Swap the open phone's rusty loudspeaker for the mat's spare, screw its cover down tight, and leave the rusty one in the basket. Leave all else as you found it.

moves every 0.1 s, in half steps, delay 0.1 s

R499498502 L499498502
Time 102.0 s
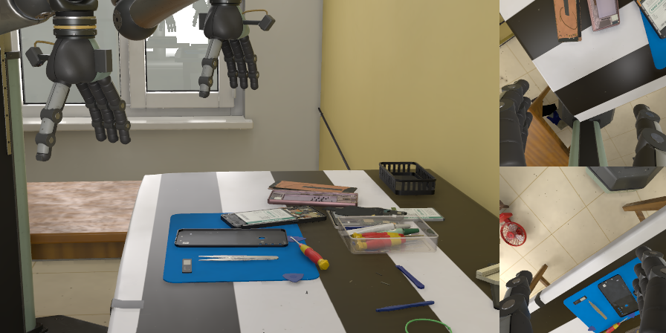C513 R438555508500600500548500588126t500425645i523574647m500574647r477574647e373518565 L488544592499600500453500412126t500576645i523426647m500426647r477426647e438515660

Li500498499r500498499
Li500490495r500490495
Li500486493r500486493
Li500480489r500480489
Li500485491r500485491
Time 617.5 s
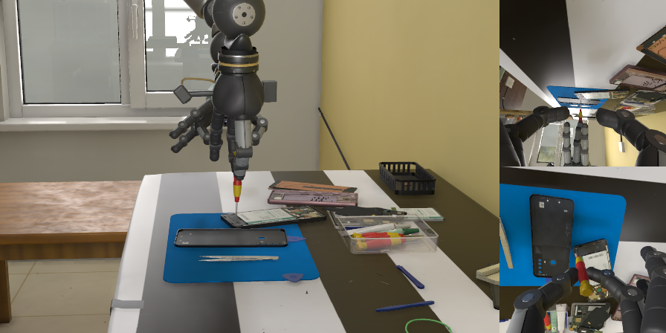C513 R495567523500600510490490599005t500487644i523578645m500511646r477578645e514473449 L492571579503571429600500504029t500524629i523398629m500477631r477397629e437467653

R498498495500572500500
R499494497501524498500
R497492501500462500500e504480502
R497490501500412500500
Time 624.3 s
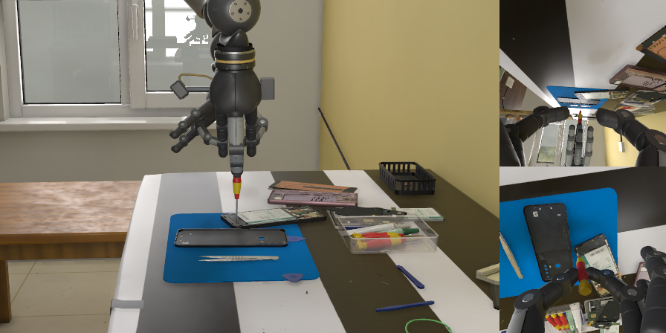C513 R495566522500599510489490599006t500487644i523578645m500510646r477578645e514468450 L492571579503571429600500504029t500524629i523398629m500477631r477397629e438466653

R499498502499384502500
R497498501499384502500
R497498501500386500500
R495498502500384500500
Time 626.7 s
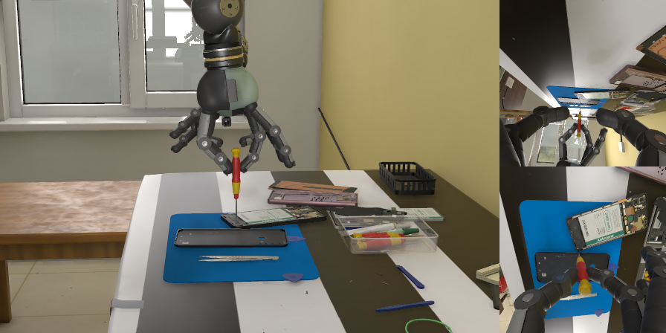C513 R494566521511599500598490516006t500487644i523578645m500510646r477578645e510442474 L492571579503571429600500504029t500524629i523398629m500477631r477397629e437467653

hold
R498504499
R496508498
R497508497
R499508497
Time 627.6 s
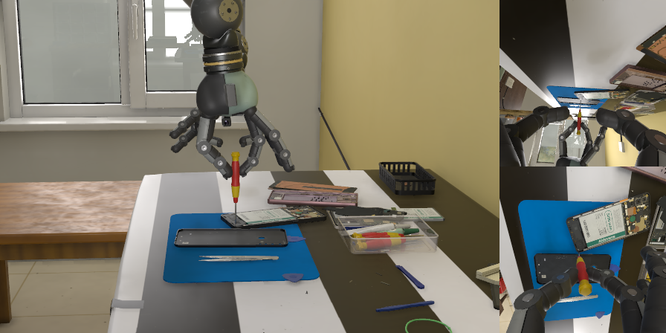C513 R494567522511599499599489511005t500487644i523578645m500510646r477578645e510445474 L492571579503571429600500504029t500524629i523398629m500477631r477397629e437467653

R496502500500612500500e512564488
R496504500500614500500
R496504500501616498500
R496502500501618498500e503526499
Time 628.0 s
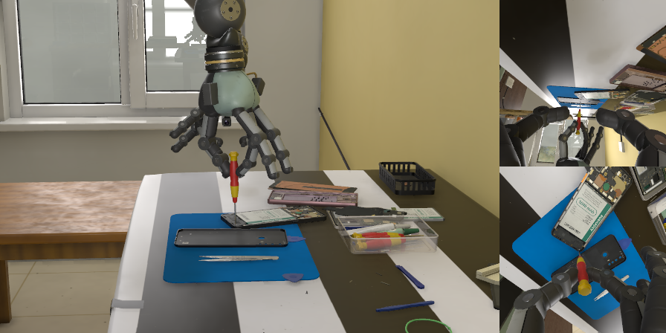C513 R493568522508599493581490443005t500487644i523578645m500510646r477578645e512454472 L492571578503571429600500504029t500524629i523398629m500477631r477397629e438466653

R497502501501616498500
R498502504501618498500
R499504502502616501500e504528480
R500504500502616501500e504514480
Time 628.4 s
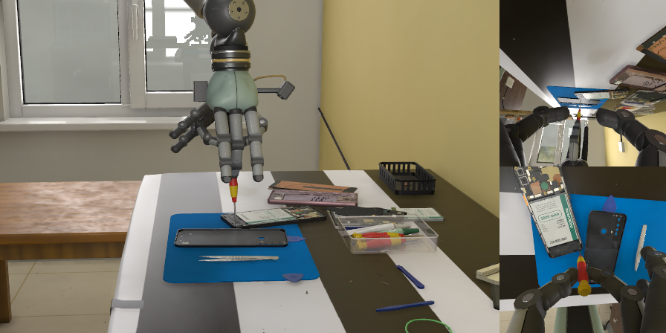C513 R493567523500599489508489401005t500487644i523578645m500510646r477578645e513460470 L492571579503571429600500504029t500524629i523398629m500477631r477397629e438466653

R500502500501616498500e503504482
R500502500500618500500
R501504498500616500500
R502504496501616498500
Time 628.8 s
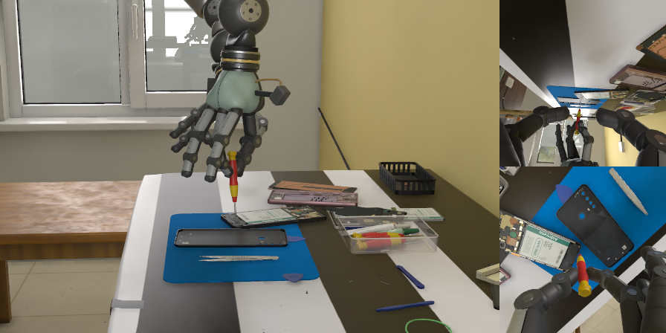C513 R493568524491599494423489437005t500487644i523578645m500510645r477578645e514465462 L492571579503571429600500504029t500524629i523398629m500477631r477397629e438466653

R502502496501616498500e502532455
R502504496503616499500e502512464
R500504496502616501500e502508466
R500502496500618500500
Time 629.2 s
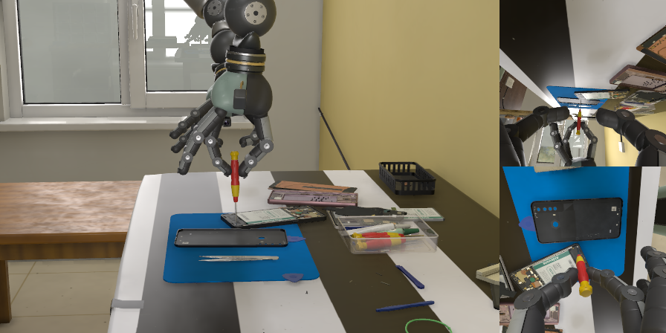C513 R494568524490599502401490506005t500487644i523578645m500510645r477578645e514468456 L492571578503571429600500504029t500524629i523398629m500477631r477397629e438467653

R500504496502618501500
R498504495502616501500
R497504492500618500500e495528481
R496504494501616498500
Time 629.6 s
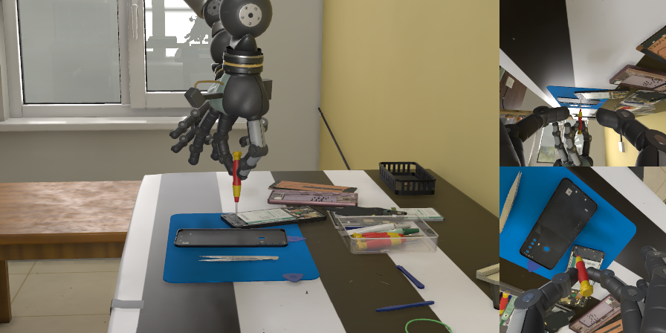C513 R495567523495599509442489580005t500487644i523578645m500511646r477578645e513474449 L492571579503571429600500504029t500524629i523398629m500477631r477397629e437466653

R498502495501614498500e496518498
R496502494502608501500e500498511
R497498497502570501500e503482514
R497492497501522498500e505470513
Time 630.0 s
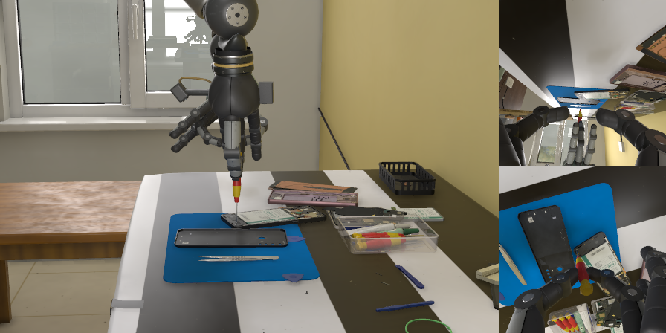C513 R495567522503599510520490597005t500487644i523578645m500511646r477578645e513476448 L492571579503571429600500504029t500524629i523398629m500477631r477397629e437467653

R498490499500462500500e507462505
R500492500500412500500e504464500
R501494503500390500500e504468502
R499498502499386502500
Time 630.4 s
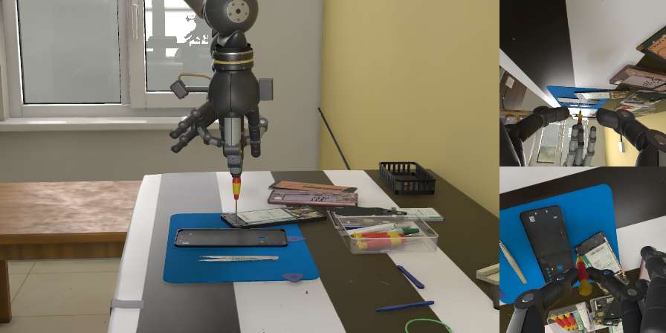C513 R495566522502599510499490599006t500487644i523578645m500511646r477578645e514468450 L492571579503571429600500504029t500524629i523398629m500477631r477397629e438466653

R497498501499384502500
R497498501500384500500
R497498501500384500500
R497498501499386502500
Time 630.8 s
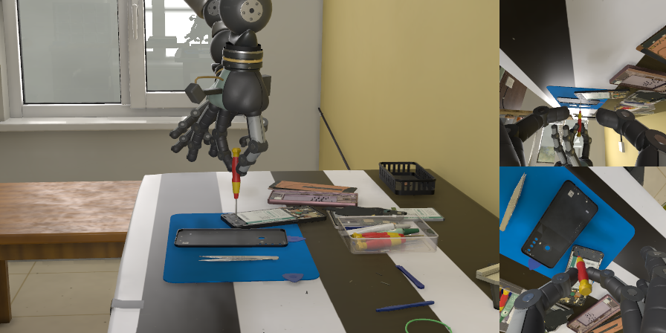C513 R495566523493599508424490564006t500487644i523578645m500511646r477578645e515463453 L492571579503571429600500504029t500524629i523398629m500477631r477397629e438466653

R497498501499386502500
R496498500500386500500
R494498499500384500500
R494498498500384500500e488462554
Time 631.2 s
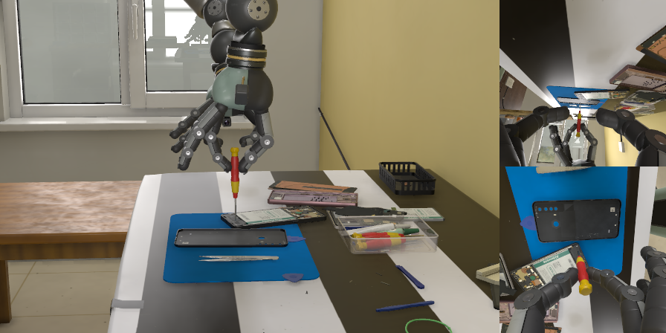C513 R494566523489599500402489484006t500487644i523578645m500511646r477578645e514457461 L492571579503571429600500504029t500524629i523398629m500477631r477397629e438466653

R495498496500384500500
R495496496499386502500
R495496496499386502500
R497500497500384500500e490484533
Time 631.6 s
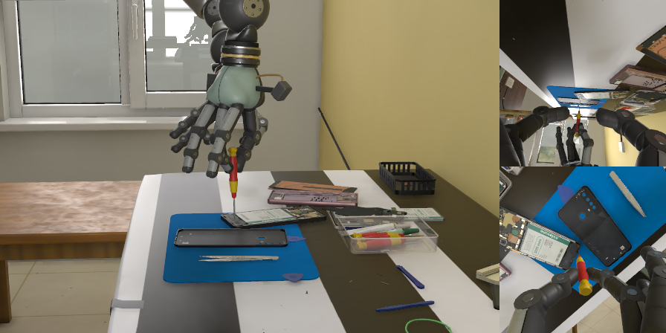C513 R493566523493599491449489415006t500487644i523578645m500511646r477578645e512448472 L492571579503571429600500504029t500524629i523398629m500477631r477397629e437467653

R498500495500386500500e495500517
R496500494499386502500e499504506
R496498494499384502500e505516493
R500496496500384500500e505518489
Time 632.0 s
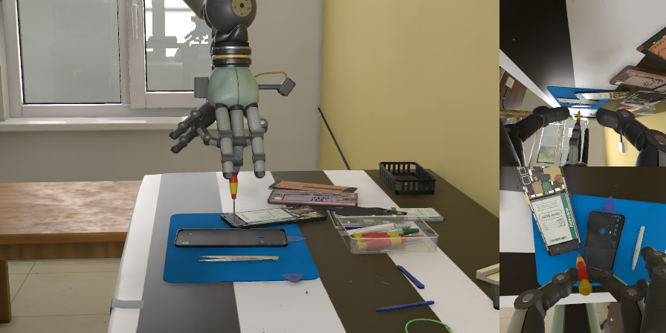C513 R493566522502599489532489406006t500487644i523578645m500511646r477578645e510446476 L492571579503571429600500504029t500524629i523398629m500477631r477397629e437467653

R500500496500386500500e502512490
R502498496500386500500
R502498496499384502500
R500498496497390501500
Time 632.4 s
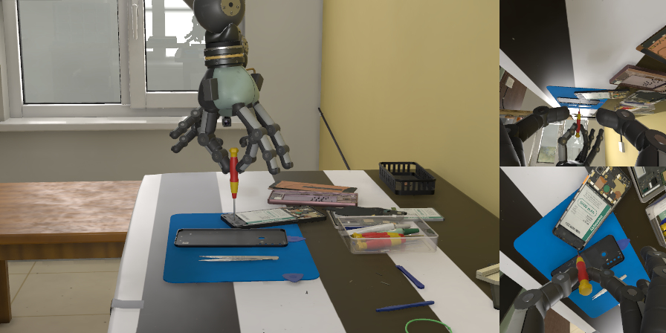C513 R494566522509599495593489464006t500487644i523578645m500511646r477578645e511447474 L492571578503571429600500504029t500524629i523398629m500477631r477397629e437467653

R500498496500430500500
R499500497500472500500
hold
R498498499
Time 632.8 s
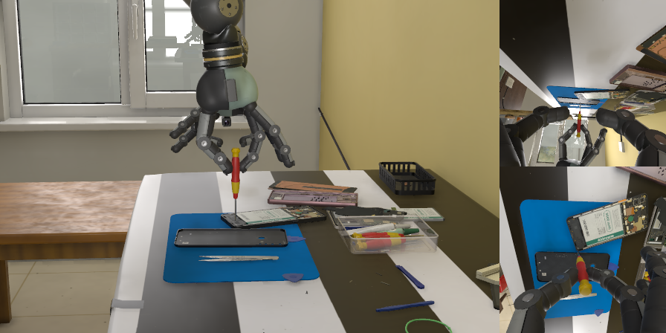C513 R494566522511599500598489517006t500487644i523578645m500511646r477578645e510443473 L492571579503571429600500504029t500524629i523398629m500477631r477397629e437467653

hold
R498502499
R500506500
R500510500
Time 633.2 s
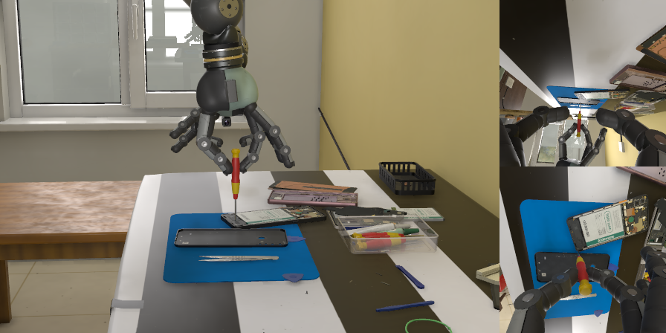C513 R494566522511599500598490517006t500487644i523578645m500511646r477578645e510443473 L492571579503571429600500504029t500524629i523398629m500477631r477397629e437467653

R498508499
R499504497
R499502497
hold
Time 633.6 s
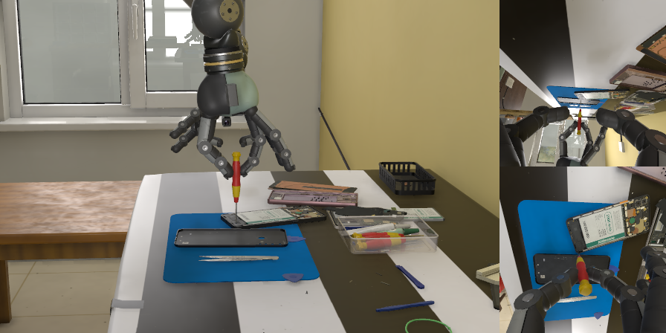C513 R494567522511599500598489517005t500487644i523578645m500511646r477578645e510444474 L492571579503571429600500504029t500524629i523398629m500477631r477397629e437467653

hold
R497496497 Le510492498
R497492497
R499494497
hold
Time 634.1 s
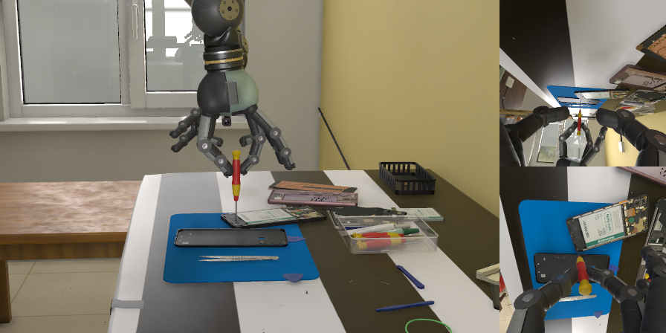C513 R494567522511599500598489517006t500487644i523578645m500511646r477578645e510443474 L492571579503571429600500504029t500524629i523398629m500477631r477397629e438466653

hold
hold
hold
R497502497
R497506497
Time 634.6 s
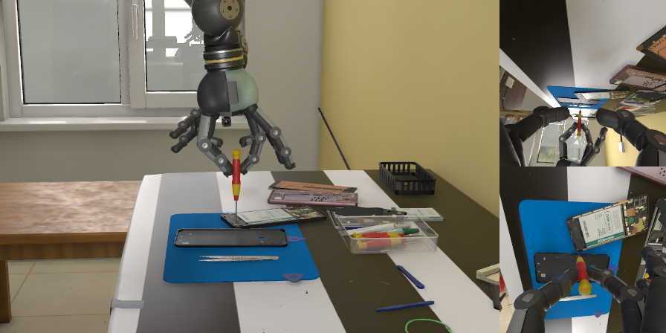C513 R494567522511599500598489517006t500487644i523578645m500511646r477578645e510443474 L492571579503571429600500504029t500524629i523398629m500477631r477397629e438466653

R499506497
R499504497
hold
hold
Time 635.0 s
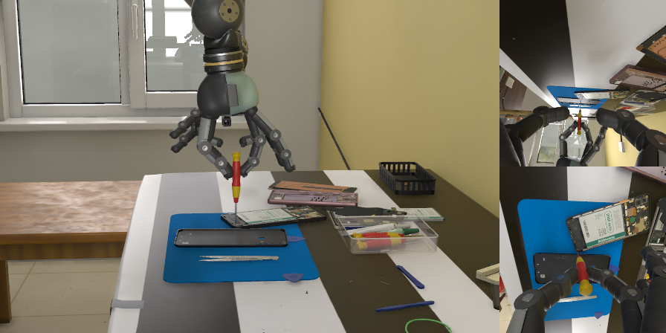C513 R494568522511599500598489517005t500487644i523578645m500511646r477578645e511444474 L492571579503571429600500504029t500524629i523398629m500477631r477397629e438466653

R498502499
R498502499500506500500
R496502498500540500500
R496502498501578498500
R496502498501596498500
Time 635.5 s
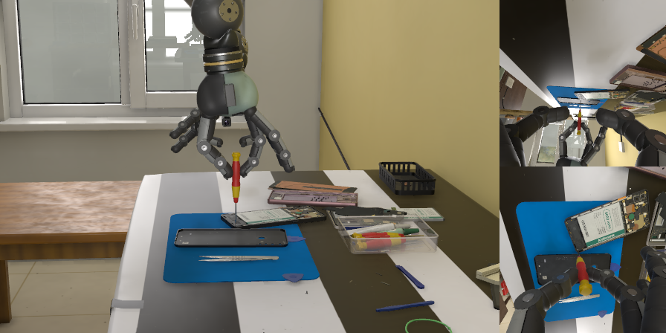C513 R494568522511599498599490505005t500487644i523578645m500511646r477578645e511445474 L492571579503571429600500504029t500524629i523398629m500477631r477397629e438466653

R496502500502598501500
R496502500502598501500
R496502500501600498500
R496502500501600498500
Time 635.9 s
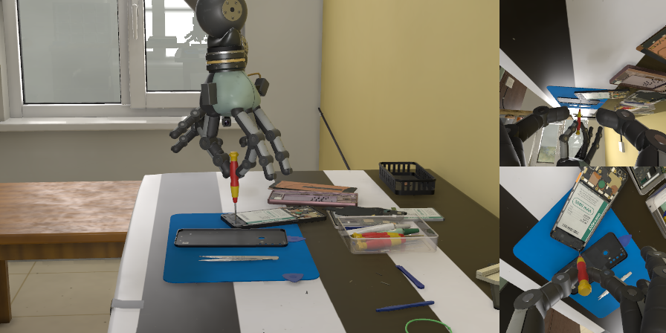C513 R493568522507599492578490438005t500487644i523578645m500510646r477578645e512452473 L492571579503571429600500504029t500524629i523398629m500477631r477397629e438466653

R496502500500594500500
R498496499500560500500
R498490499500516500500
R499490497500464500500
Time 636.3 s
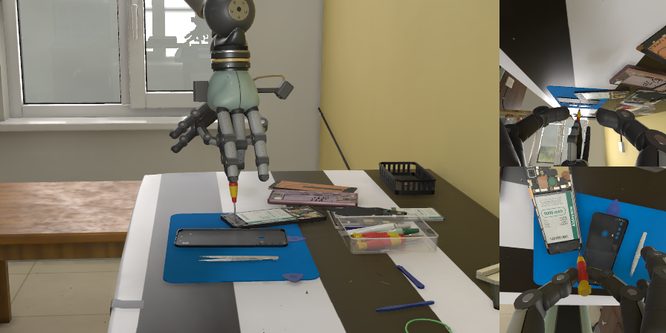C513 R493567522501599489528490405006t500487644i523578645m500510646r477578645e512457471 L492571579503571429600500504029t500524629i523398629m500477631r477397629e438466653

R499492497500422500500
R500494496498404499500
R500496496497402501500
R500498496499404502500e493466510
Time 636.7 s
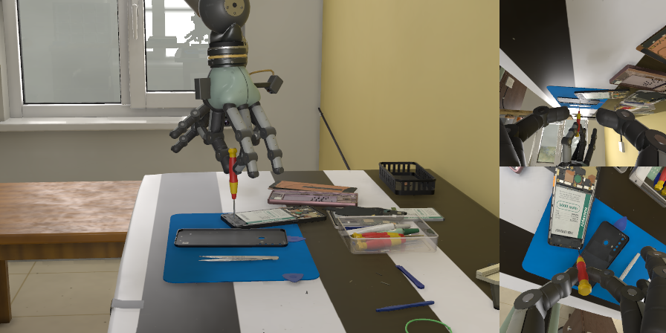C513 R493566522506599491568489427006t500487644i523578645m500510646r477578645e512452473 L492571579503571429600500504029t500524629i523398629m500477631r477397629e438466653

R502498496499404502500
R500498496500404500500
R501498498500412500500
R501498498500446500500
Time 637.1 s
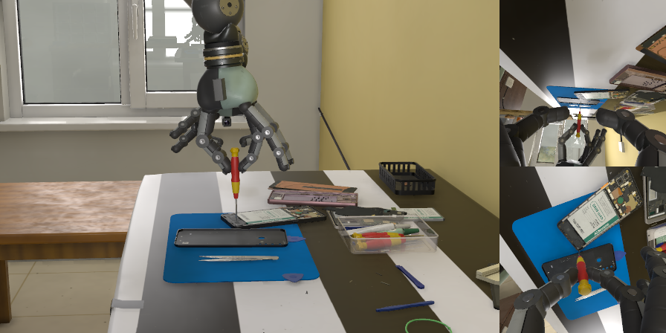C513 R494566522511599497599489491006t500487644i523578645m500510646r477578645e511445474 L492571579503571429600500504029t500524629i523398629m500477631r477397629e438466653

R499498497500480500500
hold
hold
R507496505500548500500
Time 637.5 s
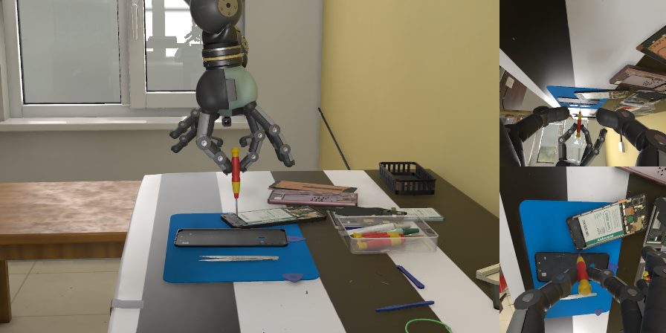C513 R494566522511599499598489516006t500487644i523578645m500510646r477578645e510443474 L492571579503571429600500504029t500524629i523398629m500477631r477397629e438466653

R514496513500594500500
R519496517502610501500
R524496519503610499500
R530496521501610498500
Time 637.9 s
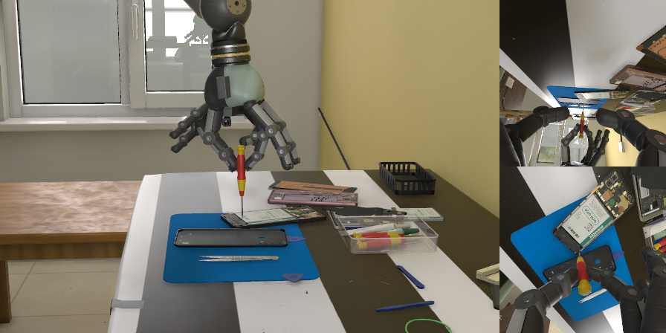C513 R497565524508599494592490462006t500487644i523578645m500510646r477578645e511448474 L492571579503571429600500504029t500524629i523398629m500477631r477397629e438466653

R534498523500610500500
R535498526503610499500
R537498525503610499500
R537500525501610498500e497528507
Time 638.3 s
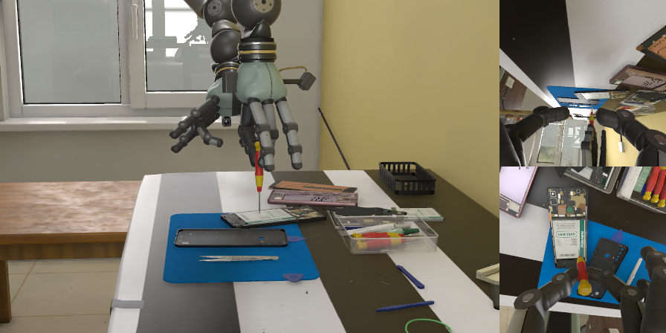C513 R504565530501599490534490406006t500487644i523578645m500510646r477578645e511455474 L492571579503571429600500504029t500524629i523398629m500477631r477397629e438466653

R535502524501610498500e496514514
R532502522503610497500e500518504
R532502518503612497500e501516494
R528502512503610499500e503518493
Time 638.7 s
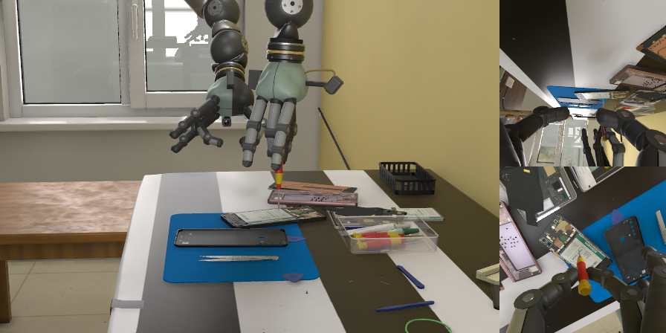C513 R512565535493600493454491412006t500487644i523578645m500510646r477578645e511460475 L492571579503571429600500504029t500524629i523398629m500477631r477397629e438466653

R519502510501602498500e500524489
R508502506501564498500e501520494
hold
R499498497500504500500
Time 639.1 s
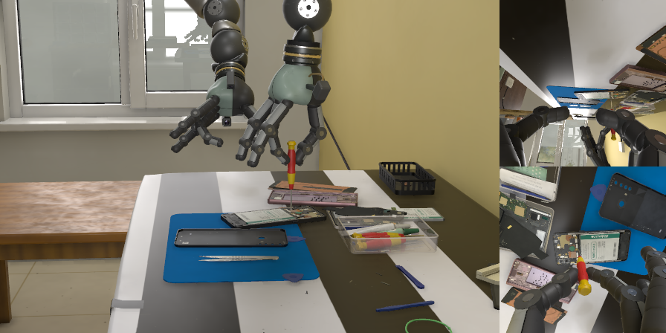C513 R517566538491600499408491462006t500487644i523578645m500510646r477578645e512464472 L492571578503571429600500504029t500524629i523398629m500477631r477397629e438466653

R497498497500500500500
hold
hold
R499500493
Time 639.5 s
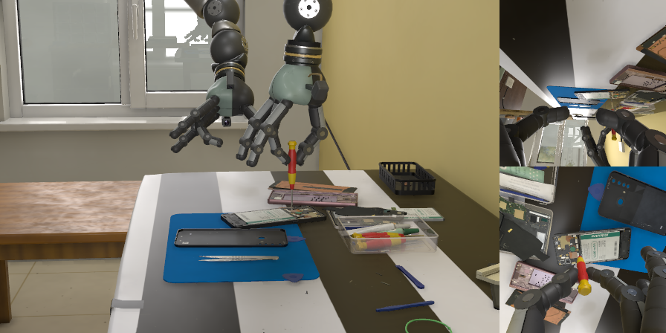C513 R517566538491600499407491464006t500487644i523578645m500510646r477578645e512464472 L492571579503571429600500504029t500524629i523398629m500477631r477397629e438466653

R498502488
R498502490
R498502495
hold
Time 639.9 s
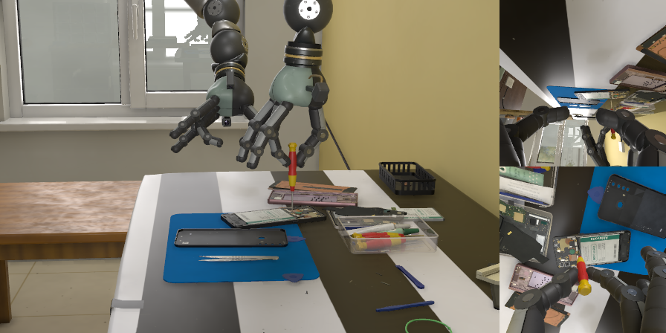C513 R517567536491600499407491463006t500487644i523578645m500510646r477578645e512465471 L492571578503571429600500504029t500524629i523398629m500477631r477397629e438466653

R496500498
hold
R497498497
hold
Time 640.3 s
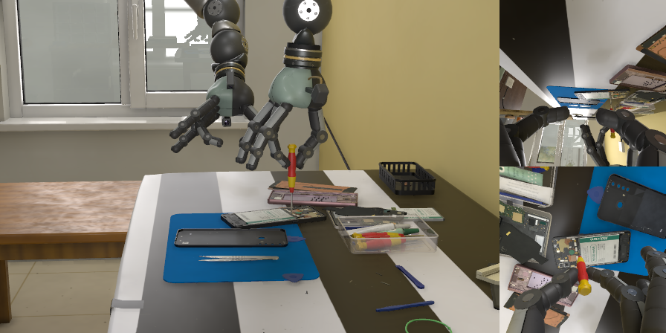C513 R517567536491600499407491463006t500487644i523578645m500510646r477578645e512465471 L492571579503571429600500504029t500524629i523398629m500477631r477397629e438466653

hold
hold
hold
R498496499
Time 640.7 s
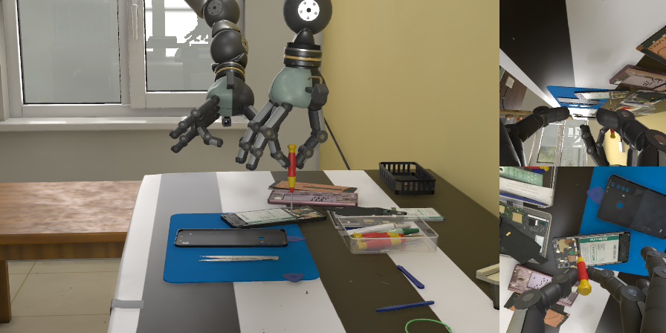C513 R517567536491600499407491463006t500487644i523578645m500510646r477578645e512465471 L492571579503571429600500504029t500524629i523398629m500477631r477397629e438466653

R498494499
R499490497
R497488497
hold
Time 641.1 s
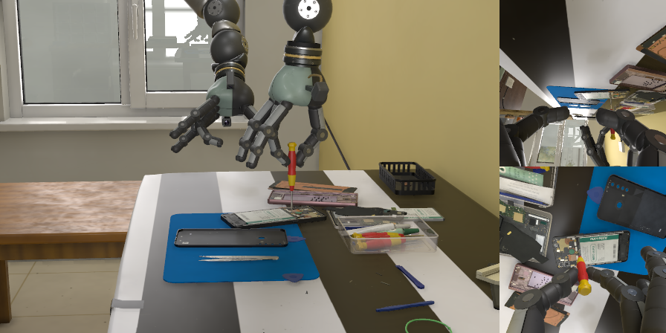C513 R517566536491600499407491463006t500487644i523578645m500510646r477578645e512464471 L492571579503571429600500504029t500524629i523398629m500477631r477397629e438466653

hold
hold
hold
hold
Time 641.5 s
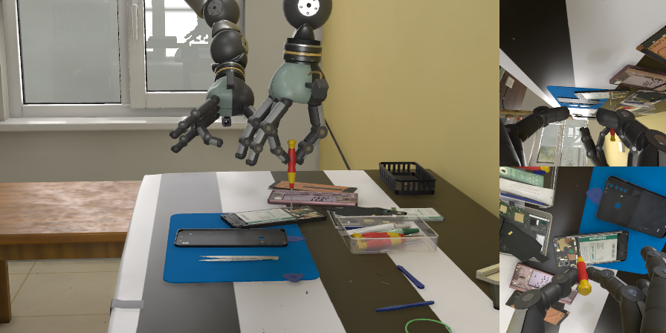C513 R517565536491600499407491463006t500487644i523578645m500510646r477578645e512464470 L492571579503571429600500504029t500524629i523398629m500477631r477397629e438466653

R490496493500454500500
R479496489500408500500
R471494486500392500500
R464496482499392502500
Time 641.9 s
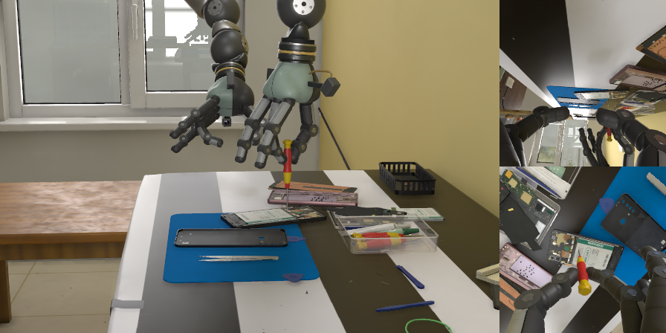C513 R514565535492600495432491427006t500487644i523578645m500510646r477578645e512461472 L492571578503571429600500504029t500524629i523398629m500477631r477397629e438466653

R462496477497390501500
R458498476500392500500
R456498475500392500500e495458511
R455500474499392502500e490456518
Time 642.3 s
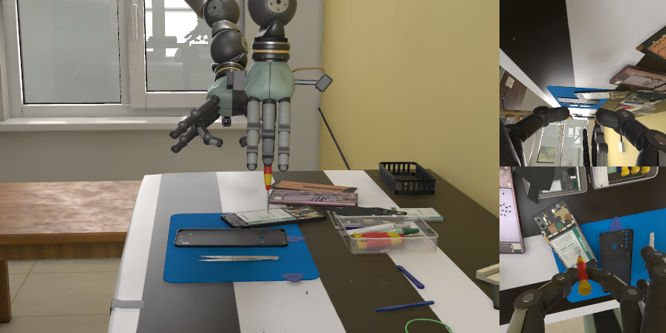C513 R506565530498600491506491401006t500487644i523578645m500510646r477578645e511453475 L492571579503571429600500504029t500524629i523398629m500477631r477397629e438466653

R456502475499390502500e493468512
R458502476499392502500e505508487
R462500477499392502500e509516480
R465504476500390500500e501500492
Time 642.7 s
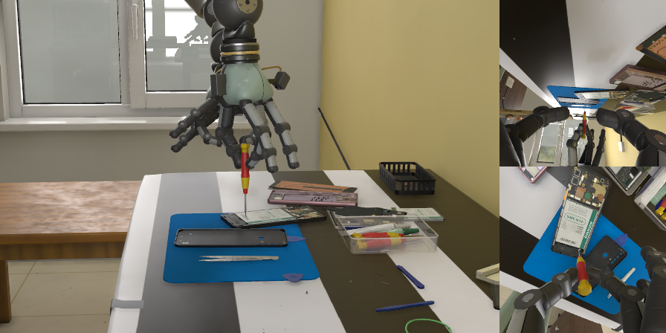C513 R497565525505600492578491438006t500487644i523578645m500510646r477578645e511447476 L492571579503571429600500504029t500524629i523398629m500477631r477397629e438466653

R473504482500390500500
R477502488499398502500
R486500492499438502500
R495500496500478500500
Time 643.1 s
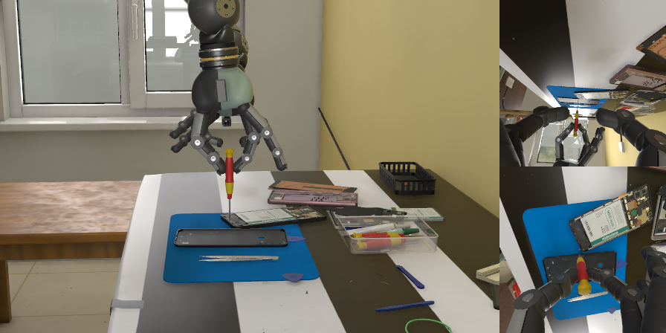C513 R491566522509600498599491511006t500487644i523578645m500510646r477578645e510444475 L492571579503571429600500504029t500524629i523398629m500477631r477397629e438466653

hold
hold
hold
R498502499500500500500
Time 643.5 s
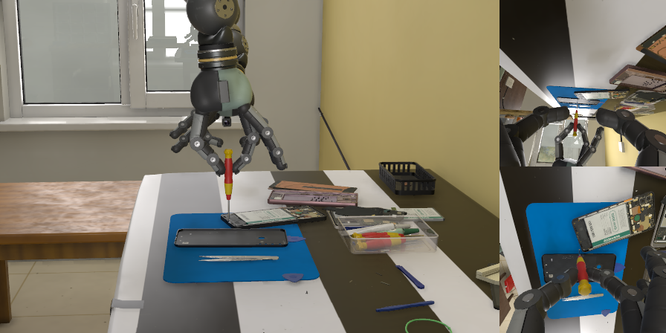C513 R491566522509600499599491513006t500487644i523578645m500510646r477578645e510444475 L492571579503571429600500504029t500524629i523398629m500477631r477397629e438466653

R498504499
R498504499
hold
hold
